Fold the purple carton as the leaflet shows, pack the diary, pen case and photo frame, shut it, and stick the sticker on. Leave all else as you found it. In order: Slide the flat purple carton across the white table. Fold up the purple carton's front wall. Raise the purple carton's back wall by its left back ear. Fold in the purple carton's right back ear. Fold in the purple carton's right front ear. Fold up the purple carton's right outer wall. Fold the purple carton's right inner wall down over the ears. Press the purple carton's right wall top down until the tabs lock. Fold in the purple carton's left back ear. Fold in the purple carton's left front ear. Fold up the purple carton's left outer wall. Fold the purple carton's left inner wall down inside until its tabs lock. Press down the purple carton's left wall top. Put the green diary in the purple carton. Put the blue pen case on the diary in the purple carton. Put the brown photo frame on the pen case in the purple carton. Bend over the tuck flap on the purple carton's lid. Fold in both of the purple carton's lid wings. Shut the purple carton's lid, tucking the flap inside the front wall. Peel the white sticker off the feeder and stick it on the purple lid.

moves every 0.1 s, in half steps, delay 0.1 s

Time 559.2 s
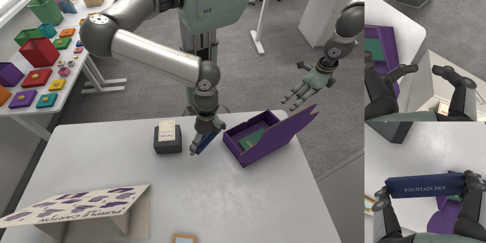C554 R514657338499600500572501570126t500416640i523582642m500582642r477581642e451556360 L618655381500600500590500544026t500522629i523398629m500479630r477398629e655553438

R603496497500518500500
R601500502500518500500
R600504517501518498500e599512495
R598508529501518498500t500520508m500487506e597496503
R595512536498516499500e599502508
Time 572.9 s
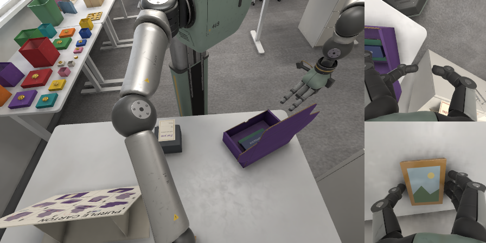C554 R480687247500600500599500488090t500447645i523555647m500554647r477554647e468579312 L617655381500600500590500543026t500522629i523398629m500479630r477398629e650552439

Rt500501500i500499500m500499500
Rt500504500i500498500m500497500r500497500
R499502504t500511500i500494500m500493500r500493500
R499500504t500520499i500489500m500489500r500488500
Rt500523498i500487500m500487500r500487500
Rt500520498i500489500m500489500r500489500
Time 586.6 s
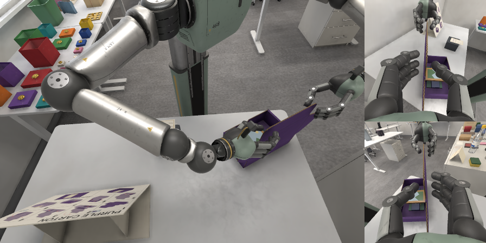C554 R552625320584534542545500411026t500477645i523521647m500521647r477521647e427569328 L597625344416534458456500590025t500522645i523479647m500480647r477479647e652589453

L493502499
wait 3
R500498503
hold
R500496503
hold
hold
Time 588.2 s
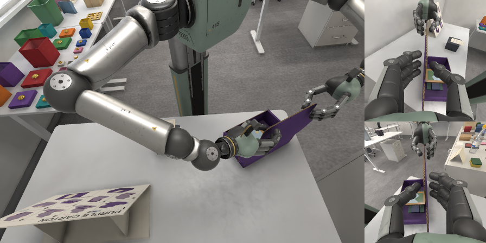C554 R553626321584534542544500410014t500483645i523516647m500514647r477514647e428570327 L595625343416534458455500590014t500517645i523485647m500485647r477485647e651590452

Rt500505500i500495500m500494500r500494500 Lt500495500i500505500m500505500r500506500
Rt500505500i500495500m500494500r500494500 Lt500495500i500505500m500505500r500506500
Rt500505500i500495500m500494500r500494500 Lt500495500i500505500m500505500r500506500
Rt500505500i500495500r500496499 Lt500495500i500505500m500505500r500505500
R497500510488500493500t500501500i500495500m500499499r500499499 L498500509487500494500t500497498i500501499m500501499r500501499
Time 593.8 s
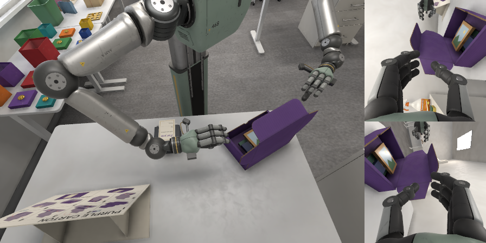C554 R521640326599506512508402482025t500478645i523520646m500520647r477520647e411570342 L611640372431506428491598517024t500521645i523480647m500480647r477481646e649595494

R506504477548498526500 L516504480549500525500
R506502477548500526500 L514504480549500525500
R505502478548500526500 L514502483549500525500
R506504479548498526500 L514502483549500525500
R508504478549498525500 L515504481548500524500e513492446
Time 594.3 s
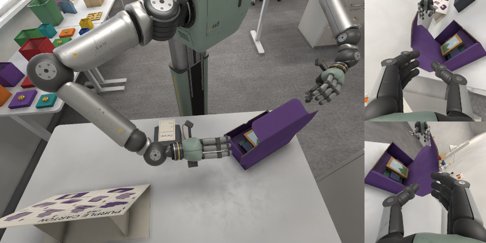C554 R522642320596521517527421445025t500478645i523520646m500520647r477520647e410568343 L615642367428520434472579555024t500521645i523480647m500480647r477481646e651594488

R507504475548500524500 L515504479549502522500e511490439
R509504476547500525500 L515504479551500523500e509488438
R508506478548498526500 L514504480549500525500
R508504478548498526500 L515504481548500524500
R509504476548500526500 L515506481548500524500
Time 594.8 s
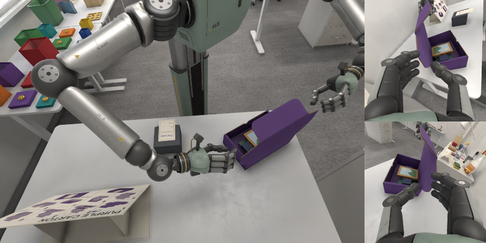C554 R524644314590532530541462417025t500478645i523520646m500520647r477520647e415570338 L619643362421531446458538583024t500521645i523480647m500480647r477481646e653591473

R507504482536500519500 L511504486537500517500
R502502494518500510500 L505500494519502508500
hold
hold
hold
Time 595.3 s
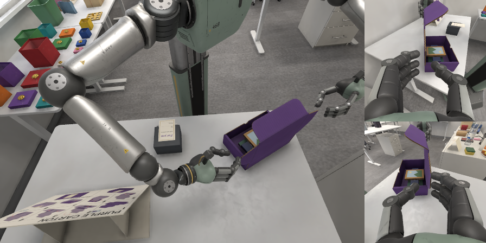C554 R525645310586534539544492411025t500478645i523520646m500520647r477520647e420572334 L621644359417534456456508589024t500521645i523480647m500480647r477481646e653589461

hold
L500500500
R500500500
L499498502
hold
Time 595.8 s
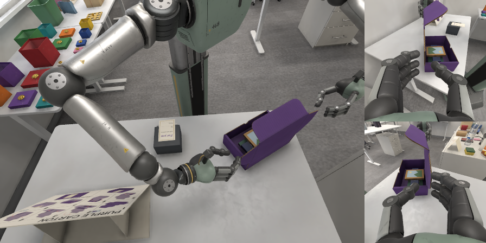C554 R525645310586534539544492411025t500478645i523520646m500520647r477520647e420572334 L621645359417534456456509589024t500521645i523480647m500480647r477481646e653589460

R500498503
hold
R503500500500498500500 L499500502500498500500
R514500486506494502500 L497500497505494504500
R527500476509492505500 L494502495509492505500
R534506489506494505500 L482508488507494503500
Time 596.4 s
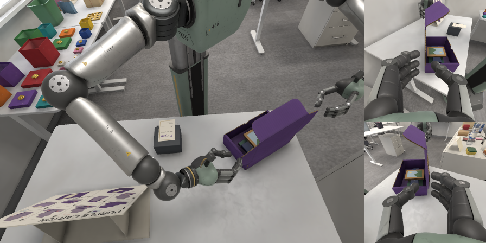C554 R528645307584534543547495412025t500478645i523520646m500520647r477520647e425574330 L621645358418534454453505588024t500521645i523480647m500480647r477481646e653591461

R534510509 L471510484
R532512521 L466512485
R532510524 L463510485
R530510520 L467510486
R526510516 L474512487
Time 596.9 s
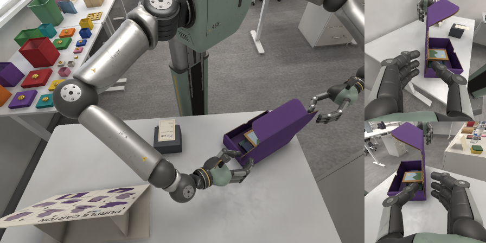C554 R537649310583535544548497412025t500478645i523520646m500520647r477520647e429577327 L612648353418534454452503588024t500521645i523480647m500480647r477481646e651595459

R517504511 L485506493
hold
hold
L500498503
hold
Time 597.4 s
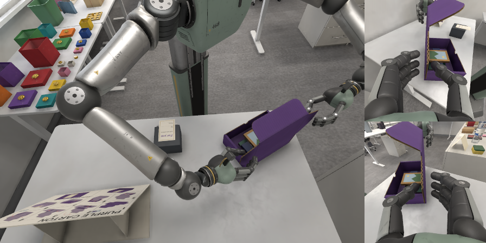C554 R539649311583535544548497412025t500478645i523520646m500520647r477520647e430577326 L610649352418534454452503588024t500521645i523480647m500480647r477481646e651596458

hold
Rt500503500i500497500m500496500r500496500 Lt500495500i500504500m500504500r500503500
Rt500505500i500496500m500495500r500494500 Lt500494500i500505500m500505500r500505500
Ri500496500m500495500 Lt500494500i500505500m500505500
Rt500505500i500496500m500495500r500494500 Lt500494500i500505500m500505500r500505500
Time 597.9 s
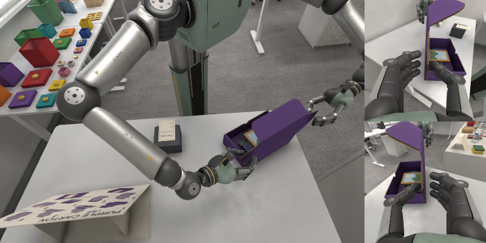C554 R539649311583535544548497412017t500481645i523517646m500516647r477515647e430577326 L610649351418534454452503588015t500517645i523484647m500484647r477484647e651596458

Rt500505500i500496500m500495500r500494500 Lt500494500i500505500m500505500r500505500
Rt500505500i500496500m500495500r500494499 Lt500494500i500505500m500505500r500505500
Rt500505500i500496500m500495500r500494499 Lt500494500i500505500m500505500r500505500
Rt500505500i500496500m500495500r500494500 Lt500494500i500505500m500505500r500505500
Rt500505500i500496500m500494500 Lt500495499i500506500m500505500r500505500
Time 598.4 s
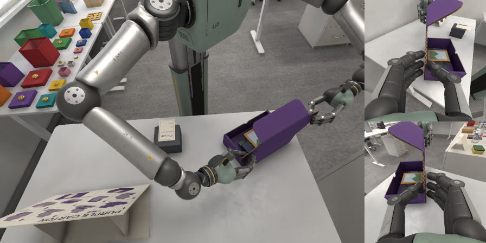C554 R539649311583535544548497412005t500487645i523512646m500510647r477508646e430577326 L610649351418534454452503588002t500510646i523490647m500490647r477490647e651596458

Rt500505500i500496500m500495500r500497500 Lt500498499i500501500m500503500r500502500
Rt500499500i500496501m500499500r500500499 Lt500495497i500503498m500502498r500501499
Rt500499499i500495500 Lt500491496i500504497m500503498r500502498
Rt500503499i500500499m500497499r500497499 Lt500489495i500505497m500504498r500503498
Rt500508497i500500499m500495498r500495499 Li500505498
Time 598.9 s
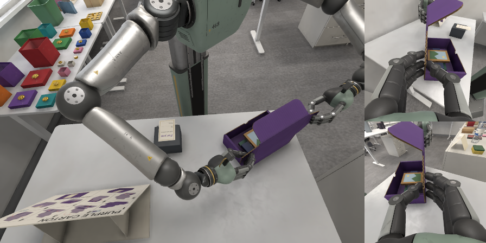C554 R539649311583535544548497412002t500488645i523507647m500507647r477506647e430577326 L610649351418534454452503588000t500509645i523491647m500492647r477492646e651596458

Rt500511496i500499498m500494498r500494498 Lt500491496
Rt500511496i500497499
R498500509501508498500t500510496 L497498507500492500500
R495500516501524498500r500494498 L490500515499476502500
R491498526501534498500i500496498m500494497 L483500525499466502500
R492498532501538498500 L479498526499462502500e491526591
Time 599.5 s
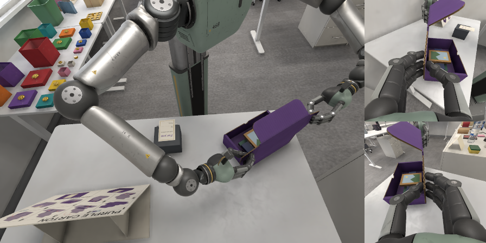C554 R538650313587534535538497408000t500490645i523507646m500506647r477506647e424576331 L610649353424534445442503581000t500508645i523491647m500492647r477492646e650601470

R496498530501540498500 L478500521499462502500
R501498527503540497500i500498500r500492497 L477500515499462502500m500505498r500506498
R506498528503538497500 L473500511499462502500
R509498530503538497500 L468500510497462503500
R512498533503538497500 L466500511497462503500
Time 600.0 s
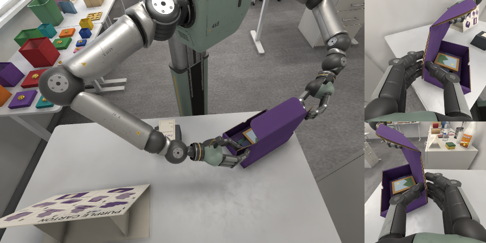C554 R537650318594534502503496400000t500491644i523508647m500507647r477507647e416573337 L606649357448534421417504556000t500507644i523491647m500491647r477491647e646605490

R515498533503538497500t500507497i500496498m500493497r500491496 L464500507497462503500
R517498530503538497500 L465500502497464503500t500494498i500508497m500507497
R520498526503538497500e528536479 L466500498499464502500
R519500524503538497500i500493497m500493498r500495498 L465500495499464502500
R519500521501538498500 L465502495499462502500t500493497r500502499
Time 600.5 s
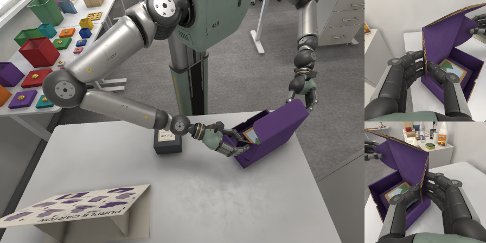C554 R540650324590532469468497405000t500490645i523510647m500507647r477504646e421580334 L600649358478532408403503524000t500508645i523489647m500491647r477493646e639613496

R521500522501538498500 L467502493499462502500e454566483
R522500520501538498500 L468500492499462502500
R519504521500534497500 L469504493497466500500i500508497m500506498
R512512523498528496500 L470512502494474498500
R502524533492520494500e546604535 L469522516489484494500
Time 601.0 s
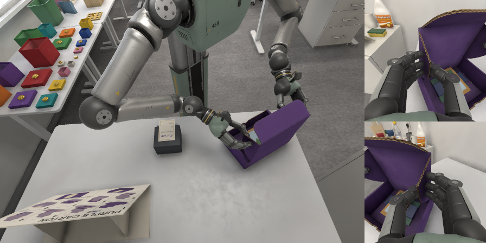C554 R544650328577530443441498419000t500489645i523510647m500507647r477504646e433599331 L595649356508530405400501492000t500508645i523488647m500491647r477493646e628628493

R491536539485510493500e518588551 L472534528485492490500
R486546540479504491500e499572558 L474546535482498488500
R485550534478500490500t500510496i500495499m500494498e488560562 L476552532480502486500
R484556529478500490500e485554565 L480556530480502486500t500491496r500501500
R485556521478500490500e491548562 L487558526480502486500
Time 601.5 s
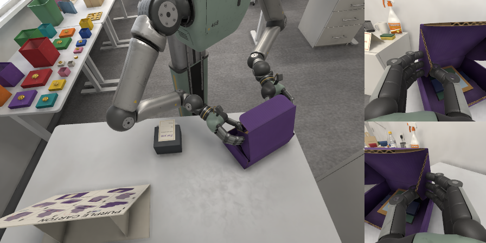C554 R540657336573514433433493426000t500489645i523509646m500507647r477505647e437620344 L589657364518514403402506483000t500509646i523489646m500491647r477493646e615636498

R489544514484500492500i500494498m500493498e495532547 L489544517485502490500i500509498
R496524507493498496500 L492524506494502495500
R500508503
Li500506498
L496502499
